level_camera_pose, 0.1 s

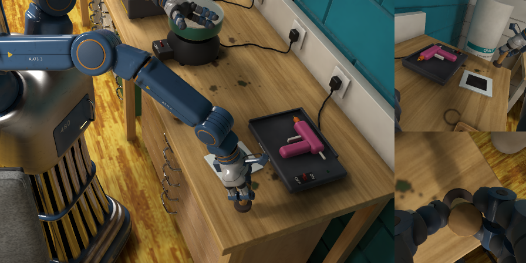R 205 926 663, 46 88 -11, -24 0 -97, 18, tips 0 -20 114, 16 20 116, -16 21 117. L 68 784 1167, 69 8 -72, -67 -29 -68, 115, tips 0 72 116, 15 -71 117, -15 -71 117. Camera 1051, 7 74 67, 100 -9 0
R551732416546588489476500403018t500500500i500500500m500500500 L517696542569508428433471432115t500500500i500500500m500500500

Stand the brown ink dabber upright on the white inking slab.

R551729427547588492482500402003t500506498i498495498m502493497
